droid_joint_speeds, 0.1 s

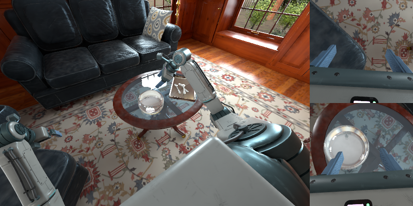R joints 27 43 108 59 -96 -33, 608 -398 622, 49 27 -83, 73 -65 21, 80. L joints 25 0 110 0 -110 0, 619 240 522, 42 0 -91, 0 -100 0, 110. Torso joints 331. Camera 120 -46 1048, 58 -38 -72, -55 -83 0

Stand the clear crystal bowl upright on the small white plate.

done
